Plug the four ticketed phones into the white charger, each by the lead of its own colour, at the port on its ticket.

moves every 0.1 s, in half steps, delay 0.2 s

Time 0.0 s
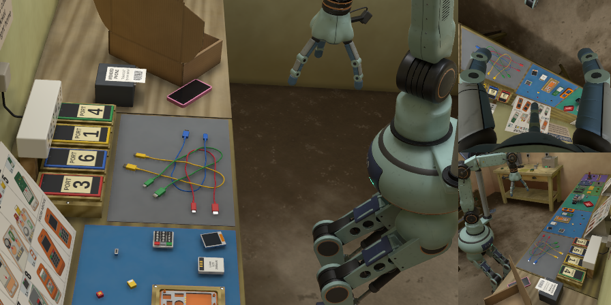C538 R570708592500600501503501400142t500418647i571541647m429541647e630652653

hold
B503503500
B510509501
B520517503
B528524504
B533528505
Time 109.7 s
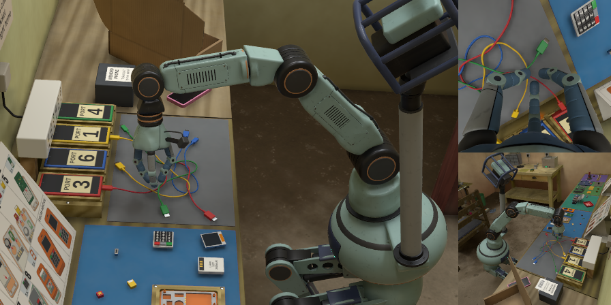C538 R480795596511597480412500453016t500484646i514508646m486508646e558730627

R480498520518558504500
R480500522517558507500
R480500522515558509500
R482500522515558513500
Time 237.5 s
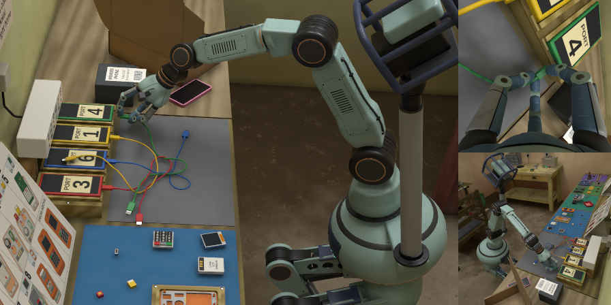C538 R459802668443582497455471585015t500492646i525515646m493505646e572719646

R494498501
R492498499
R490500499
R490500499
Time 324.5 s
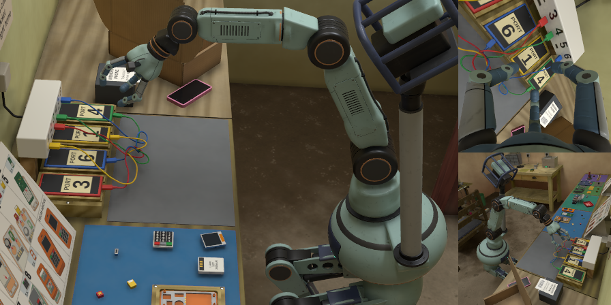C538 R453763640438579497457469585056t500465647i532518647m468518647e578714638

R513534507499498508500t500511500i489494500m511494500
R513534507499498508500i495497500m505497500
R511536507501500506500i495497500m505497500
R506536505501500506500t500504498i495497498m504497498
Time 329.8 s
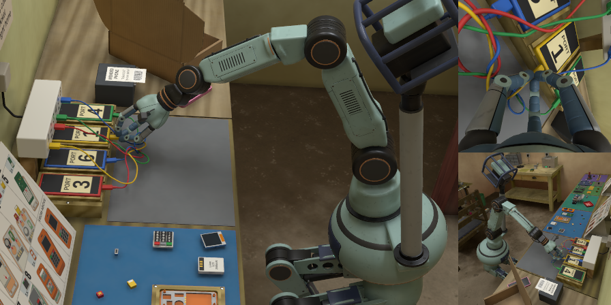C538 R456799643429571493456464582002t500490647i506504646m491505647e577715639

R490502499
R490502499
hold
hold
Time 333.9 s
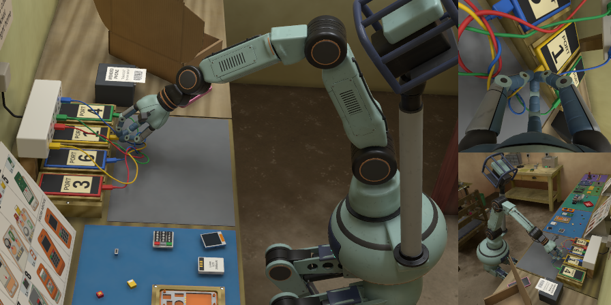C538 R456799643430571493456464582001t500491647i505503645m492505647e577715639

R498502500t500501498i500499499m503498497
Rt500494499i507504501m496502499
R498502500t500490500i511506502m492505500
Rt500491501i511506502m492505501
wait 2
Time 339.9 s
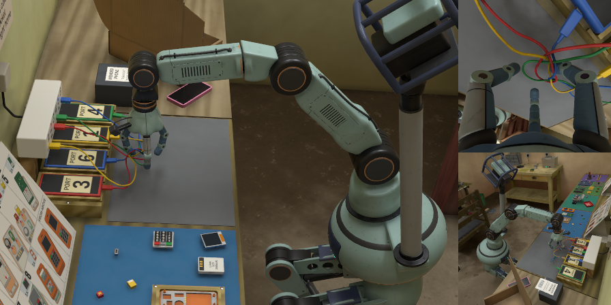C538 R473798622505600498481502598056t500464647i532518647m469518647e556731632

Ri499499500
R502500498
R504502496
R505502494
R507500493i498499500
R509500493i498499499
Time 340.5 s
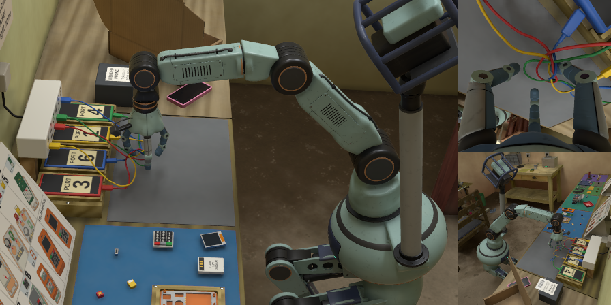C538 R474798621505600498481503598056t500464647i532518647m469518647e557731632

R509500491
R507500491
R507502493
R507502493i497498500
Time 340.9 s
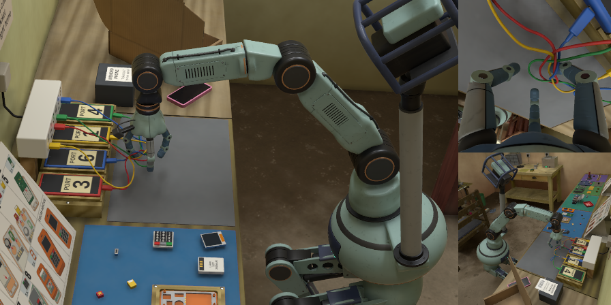C538 R475798619505600498481502598056t500464647i532518646m469518647e558729631

R507500493
hold
R502500498i496498499
hold
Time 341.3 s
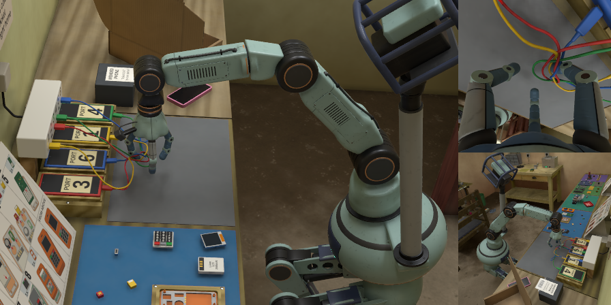C538 R477799618505600498481502598057t500464647i533519647m469518647e559728631

hold
R498500504i496498499
R493498509
R485498515
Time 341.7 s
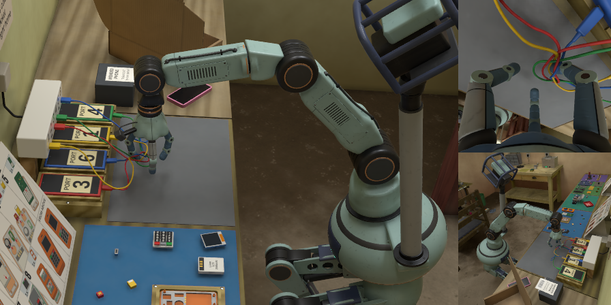C538 R477799618505600498481503598056t500464647i532518646m469518647e559728631

R482500520i496498500
R480500524500500502500i498499500
R478498522500500504500i500500501
R478498520502500506500i502502501
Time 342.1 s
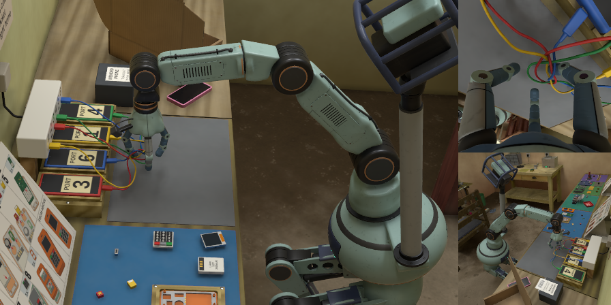C538 R473799622505600498481503598054t500464647i529516646m469518647e557731632

R477496518505500510500i503502501
R483486511503500510500i502501500
R491478507503500508500
R494474502502500506500
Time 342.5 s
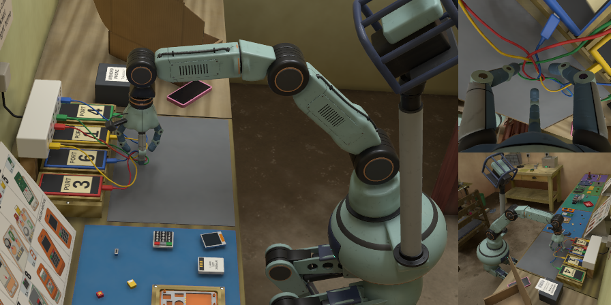C538 R469798626500600500481500598055t500464647i530518647m469518647e555732633

R498472500502500504500
R498476500
R500484500500500502500
R500494500
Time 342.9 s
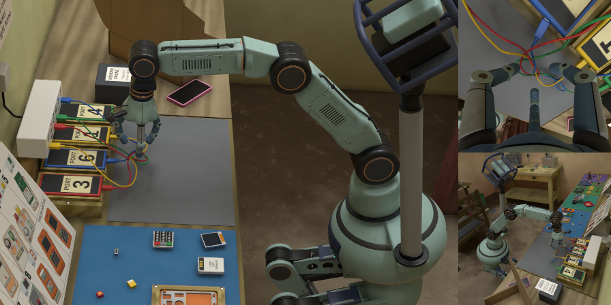C538 R467792627496600502481498598055t500464647i531518647m469518647e556731633

hold
hold
R498494498500496504500t500507500i495497500m506497500
R498484496501492508500t500513500i489494500m511494500
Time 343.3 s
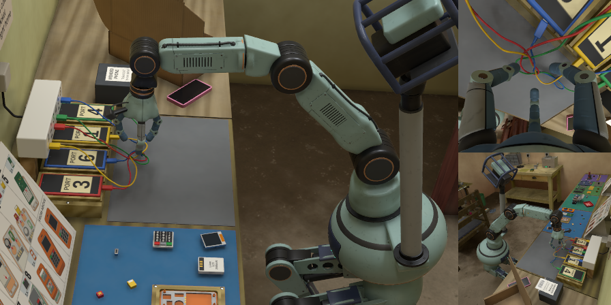C538 R467790627495600502481497598055t500464647i531518647m469518647e557731633

R495476492499486516500t500513500i489494500m511494500
R491474487498480528500t500509500i489494500m510494500
R489478485501474540500t500506500i495497500m505497500
R487486483502470548500t500502499i499499499m502499499
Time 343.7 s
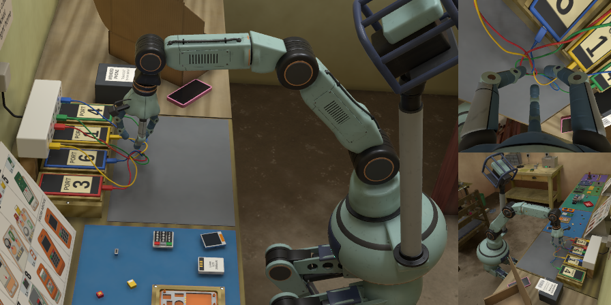C538 R466787625486599501474495596032t500477647i521512647m479512647e560728633

R482500481504470550500t500506498i495497497m506497497
R480510480506472550500t500501500i498499500m502499500
R482520481506476546500
R483528487505482536500
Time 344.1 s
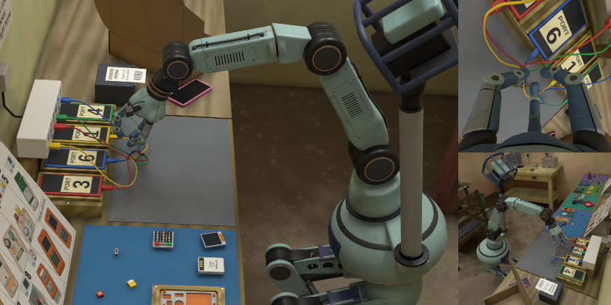C538 R461785621453588496457481588019t500483646i516509645m485509646e575717634

R487526493504488524500
R492520495501494512500
R496510498501498506500
hold
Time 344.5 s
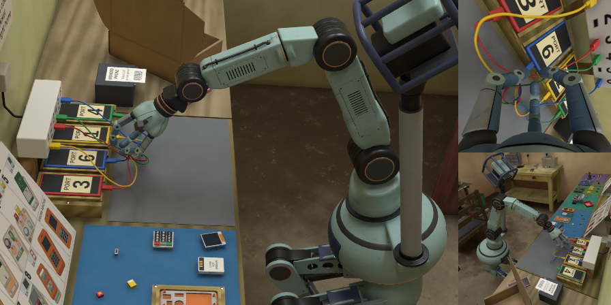C538 R458790618435575492453467582020t500482647i516509647m485509647e580713634

hold
hold
R500506500
R500512500
R498516500
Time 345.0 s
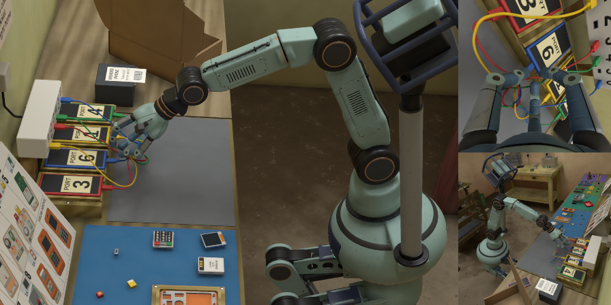C538 R457791618433574492453466582020t500482647i516509647m485509647e580714634

R498520500500500502500
R500522500
R500520500498500502500
R500518498498500504500
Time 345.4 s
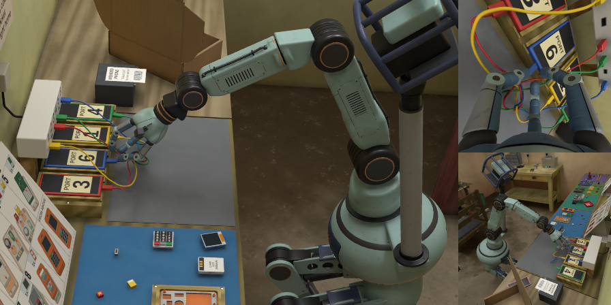C538 R457795618433574492453466582020t500482647i516509647m485509647e579714634

R500516498m499499500
R500514498
R500510500
Rm498498500
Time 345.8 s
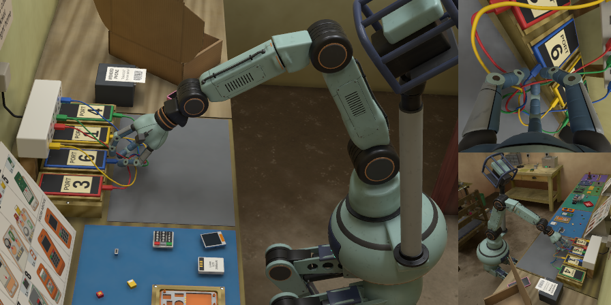C538 R457798618431572492454466582020t500482647i516509647m486510647e578715634

Rm497498500
hold
Rm496498500
Rt500505500i496497500m502496501
R500502498m502497501
R500504498t500506500i495497500m503497501
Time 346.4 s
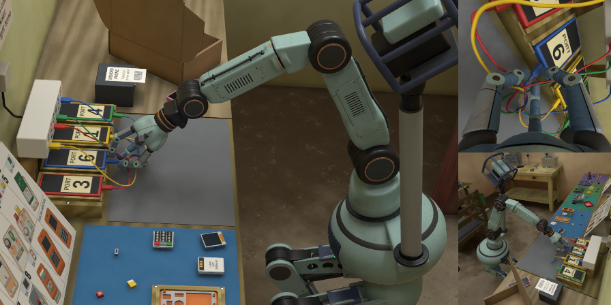C538 R457799618431572492454466582020t500482647i516509647m486510646e577715634

Rt500506500i495497500m504496500
R500502500t500506500i495497500m504496500
R500502500t500502500i495497500m504495500
R500504498t500500499i495497499
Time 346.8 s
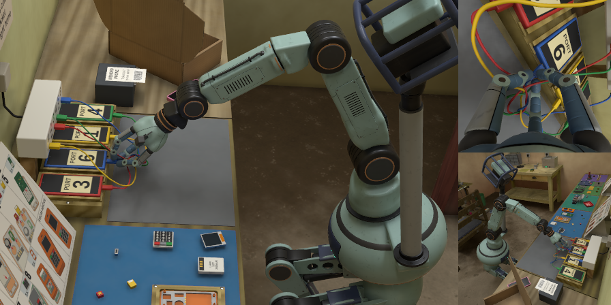C538 R457799618431572492454466582007t500489647i510506647m491508647e577715634

Rt500504498i497498498m503496498
Rt500508496i492496495m507494495
R500502500500500500500t500509497i491496495m508494495
hold
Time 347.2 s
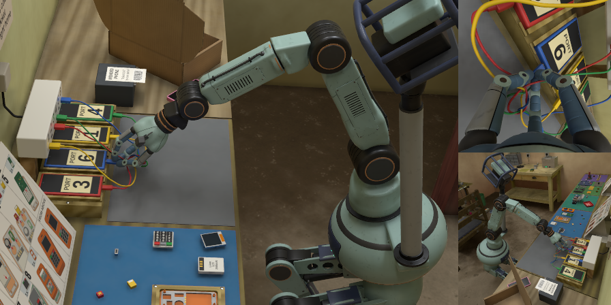C538 R457800618431572492454466582003t500490647i508504647m493506648e577715634

Ri493496496
R496502498
R496502496
R494500495
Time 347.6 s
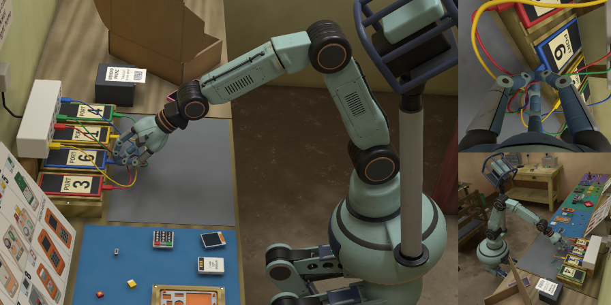C538 R457800618431572492454466582000t500493647i506503646m494505647e577715634

R490500495
hold
R488502495t500507497i492496496m509494495
Rt500508496i491495495m510494494
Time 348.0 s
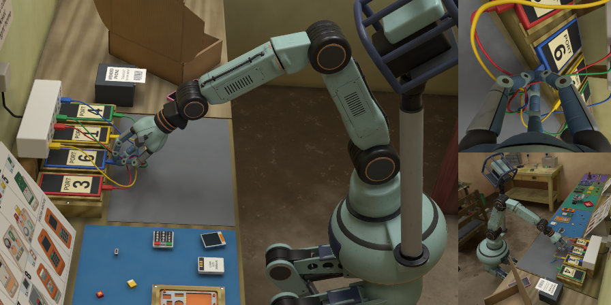C538 R457799617432573492454466582000t500493647i506503646m493504647e577715633

R498502500500500500500t500509495i490494494m511494493
Rt500510494i489494493m512493492
R498502498t500511494i488493492m513492491
Rt500511494i487493492m514492491
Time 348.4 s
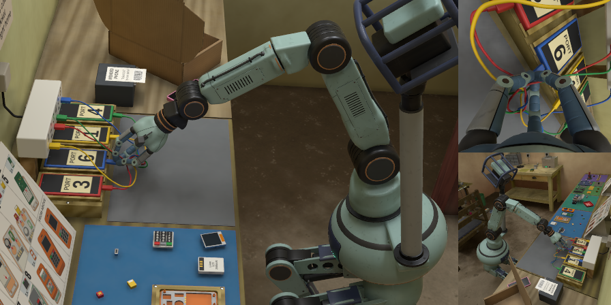C538 R457799617432573492454466582000t500493647i505503646m493504646e577715633

Rt500512494i486492491m515491490
hold
R498502498500500502500t500511494i487492491
Rt500506496i492495494m509494493
R498502500t500496499i502501499m499500498
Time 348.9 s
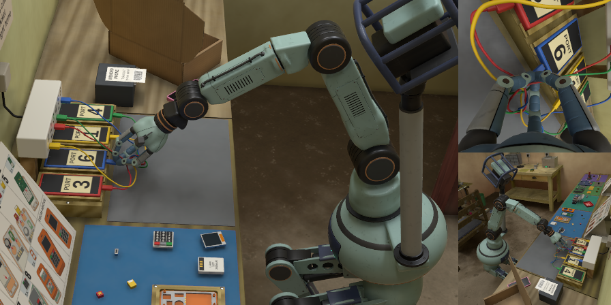C538 R457799617432573492454466582000t500494646i505504646m493504646e577715633

Rt500489500i509505501m492504500
Rt500489501i510505501m490505501
R500500500t500491501m490505502
Rt500497501m492504502
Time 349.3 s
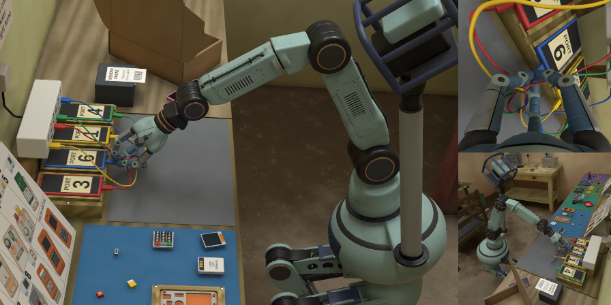C538 R457800617431572492454465582008t500487646i510506646m490506645e577715633

Rt500499500m493502501
hold
hold
Rm497499501
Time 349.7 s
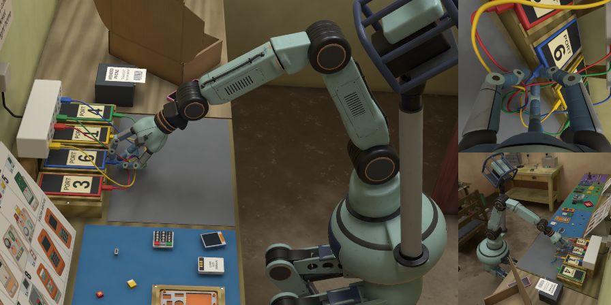C538 R457799617431572492454465582022t500482647i516509646m483511646e577715633

R500502502498500504500m498498501
R502502504499502514500
R504502502498504518500t500505500i496498500m503497500
R504500498497502512500m504497500
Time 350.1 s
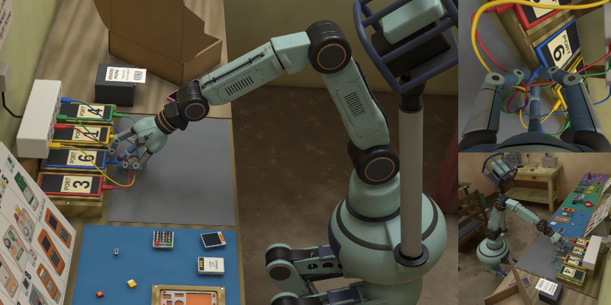C538 R457800618429570492455464582022t500481647i516509646m483511647e577715633

R502502500499500506500t500505500i496498500m504497500
R502502500t500505500i496498500m504496500
R502502500t500505500i496498500m504496500
Rt500505500i496498500m504496500
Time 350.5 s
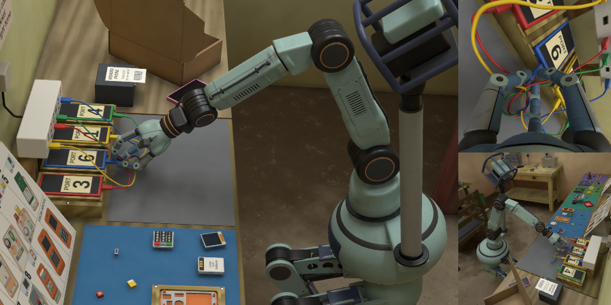C538 R457800618424564491458462583012t500487647i512507647m487509647e579714634

R500504500t500505500i496497500m504496500
Rt500500499i496497500m504496500
Rt500499499i495497500m500498499
Rt500503499i498499499m502497498
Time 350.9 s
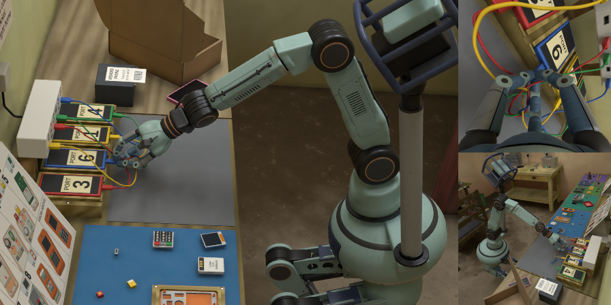C538 R458800618424564491458462583003t500491647i508504647m492507648e579714634

Rt500507498i494498496m506495496
Rt500509497i493497495m508494496
R500500498m508494496
R498500498
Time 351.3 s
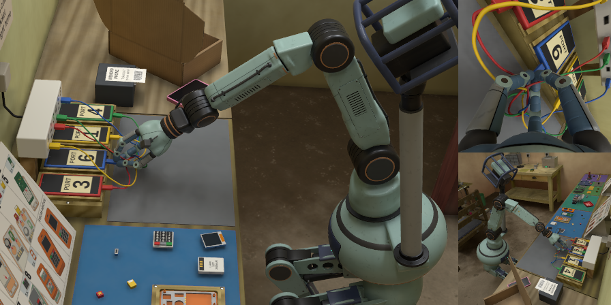C538 R458800618424564491458462583000t500492647i506503647m493506647e579714634

R496498496
R496496496i494497497
R496496496
R496498496
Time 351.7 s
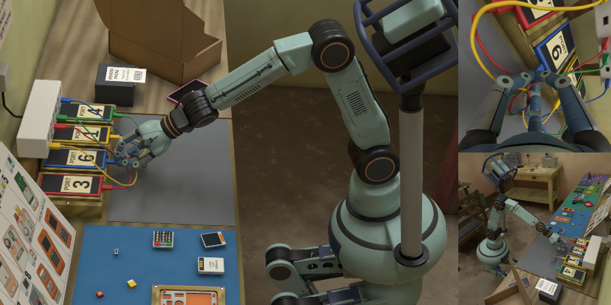C538 R458800617424564492459462583000t500493647i505503646m493506647e579714634

Rm508494495
hold
hold
R494498499
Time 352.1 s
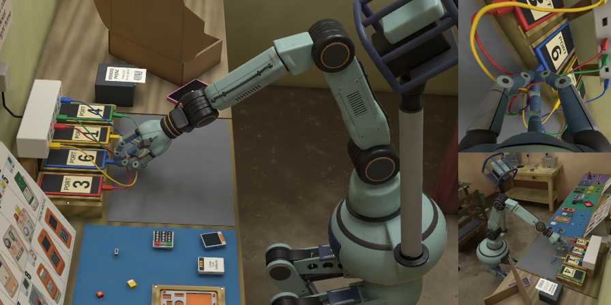C538 R458799617424564492459462583000t500492647i505503646m493506647e579714633

R492498499
R490500499
R488500499
R486500497
hold
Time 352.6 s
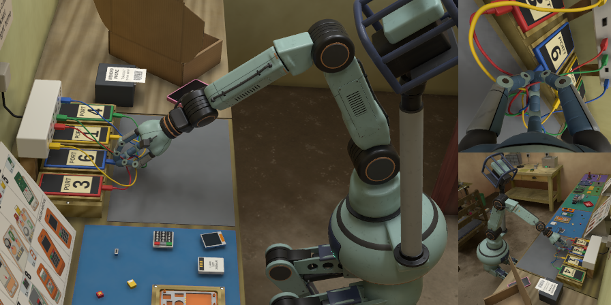C538 R457799617424564492459462583000t500492647i505503646m492505647e578714633

hold
R488500499
R486500499
R484500499
